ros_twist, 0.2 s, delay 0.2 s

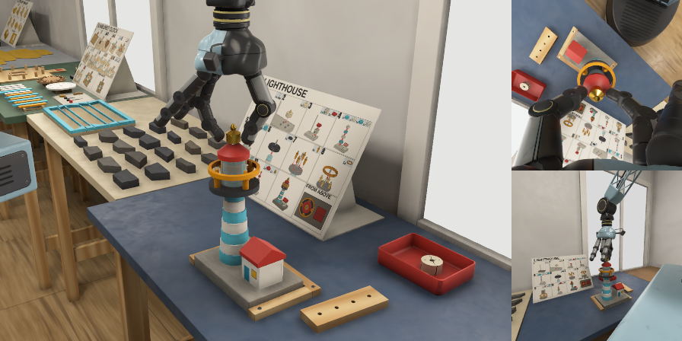R 462 -275 281, 0 1 -100, -24 97 0, 32, tips 0 -29 176, 30 125 157, 0 27 178, -30 122 159. Camera -281 -840 576, 76 53 -37, 57 -82 0

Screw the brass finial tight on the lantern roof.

twist: {linear: {x: -0.003, y: 0.001, z: -0.002}, angular: {x: 0.01, y: 0.00, z: 0.20}}
gripper: {position: 0.018}
thumb: {thumb_x: 0.000, thumb_y: 0.006, thumb_z: 0.000}
index: {index_x: 0.000, index_y: 0.000, index_z: 0.000}
middle: {middle_x: 0.000, middle_y: -0.014, middle_z: 0.000}
ring: {ring_x: 0.000, ring_y: 0.000, ring_z: 0.000}
